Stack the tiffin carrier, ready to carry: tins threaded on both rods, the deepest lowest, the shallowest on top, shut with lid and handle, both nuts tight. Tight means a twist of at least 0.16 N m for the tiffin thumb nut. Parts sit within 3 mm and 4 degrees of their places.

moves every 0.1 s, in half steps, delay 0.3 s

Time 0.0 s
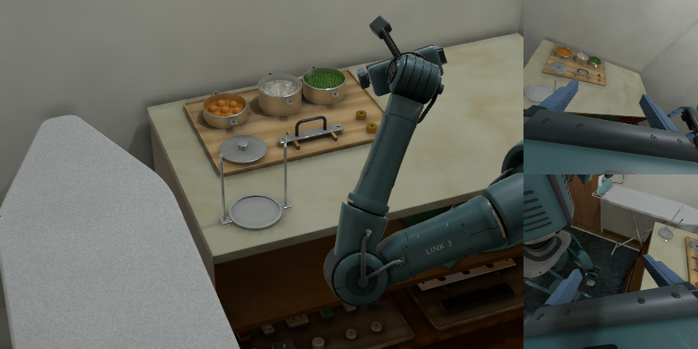C538 R650731599435555448427474564110e745744611 L549696573501540592595471512110e527735486

hold
B501500502
B503501509
B506503518
B509505528
B512506536
B515507544
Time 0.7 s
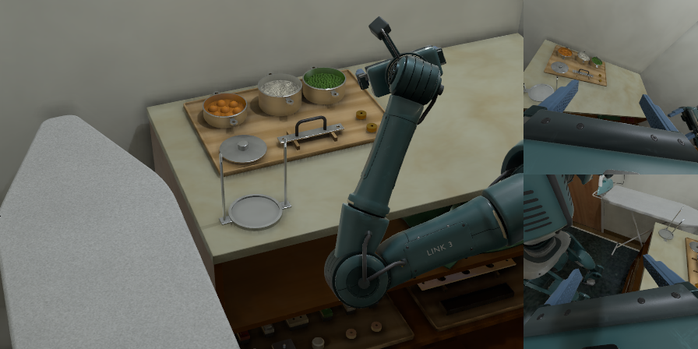C538 R648731600435555447426474562110e744744612 L547696572499540592595472514110e527735485

B518508551
B520509558
B521510564
B523512570
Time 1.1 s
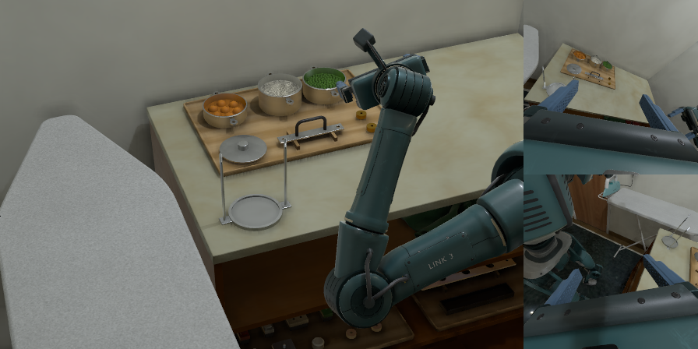C538 R634731602442555440419474553110e729744624 L537696563488540591593472525110e527735475

B525513574
B526513578
B526513580
B527514582
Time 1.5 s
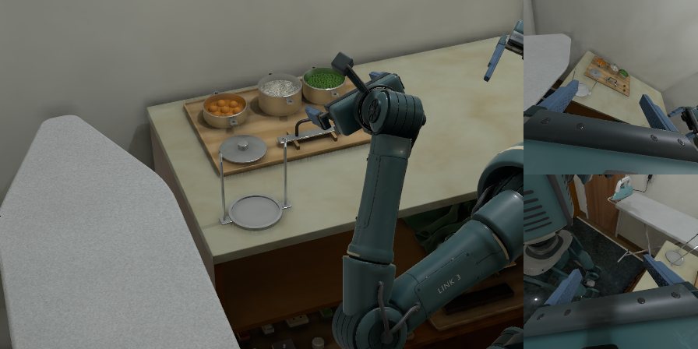C538 R609731603455555429411474536110e699744643 L522696545470540587586472542110e529735458

B527514581
B527514581
B526514579
B525513577
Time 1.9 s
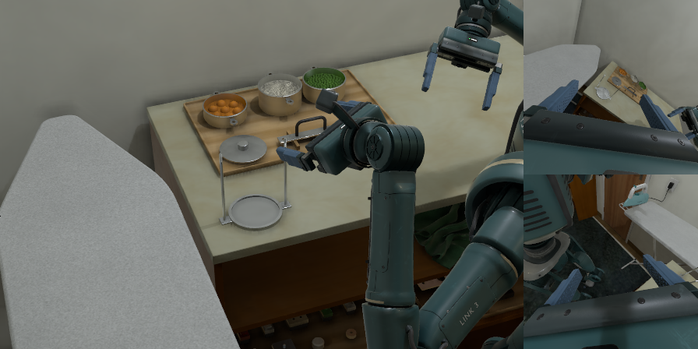C538 R579731596474555421404474513110e658744657 L509696519450540577573472562110e537735437

B524512571
B523511568
B520510561
B518509556
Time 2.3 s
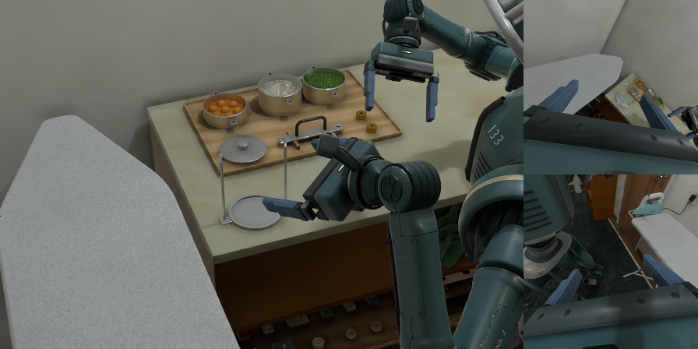C538 R552731583494555417404474490110e614744661 L502696491433540563556471578110e550735418

B516508548
B514506541
B511505533
B508504524
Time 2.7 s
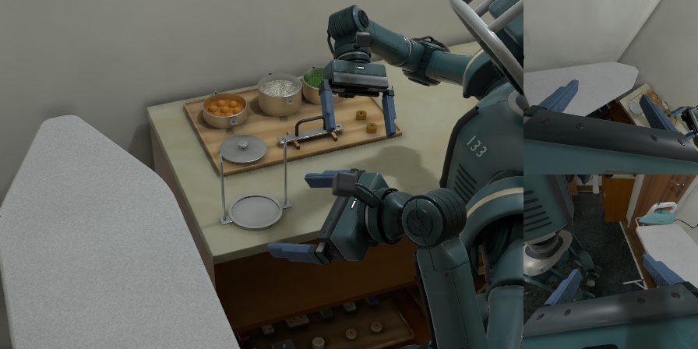C538 R535731570509555417407474473110e579744657 L502696470423540550541471586110e562735406

B505502515
hold
hold
hold
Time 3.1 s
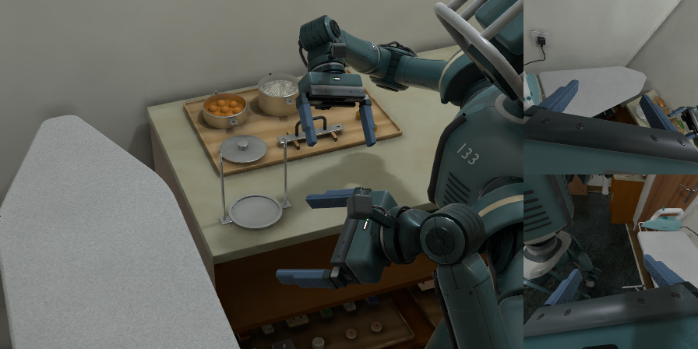C538 R527731561516555418410474465110e561744651 L503696459419540543533471590110e570735400

hold
hold
R497506514504492502500
R495512531509484507500
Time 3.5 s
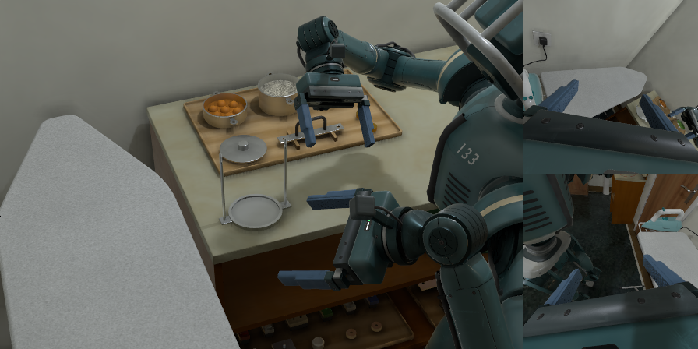C538 R527731561516555418410474464110e559744651 L503696459419540542533472590110e571735400

R490516546511478510500
R487520557514474512460
R486522562516470511460
R486524562517468513460e489480502
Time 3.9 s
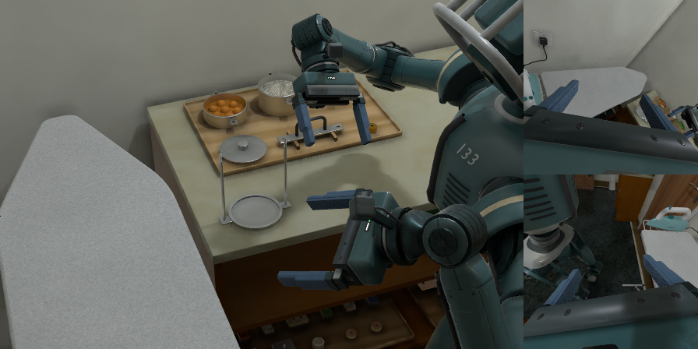C538 R526733566521559422414472456110e559744651 L503696459419540542533471590110e571735400

R487524564515468514460e497466511
R487522564517468513460e500458516
R485522565517470513460e498458513
R483524566517470513460e500460512
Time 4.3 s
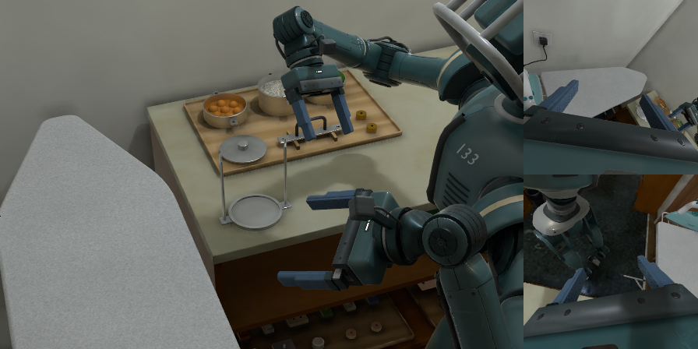C538 R522738579531569435430471435088e557741651 L503696459419540542533471590110e571735400

R483524566515468514460e501464509
R483522566515468514461e504458511
R483524566516468511500e505440513
R483524569515466510500e507436512
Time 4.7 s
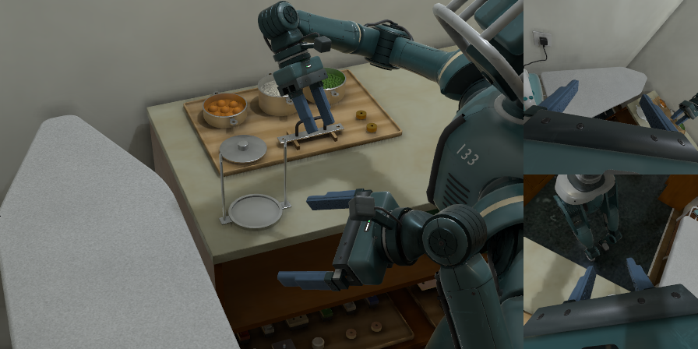C538 R519743593537579452450474417052e557733654 L503696459419540542533472590110e571735400

R483522569512466509500e504444507
R482524571512464509500e505450504 Le498500501
R480526572513464506500e502454499
R480524572512464505500e499464498
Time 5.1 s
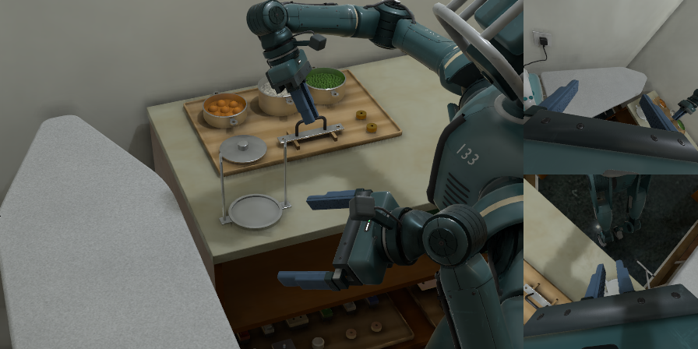C538 R515748608540587471474480405017e558721656 L503696459419540542533471590110e571735400

R480522572511464503500e498472497
R481524574511464503500e495480496
R481524574510464501500e492488495
R480524572511462498500e489488493
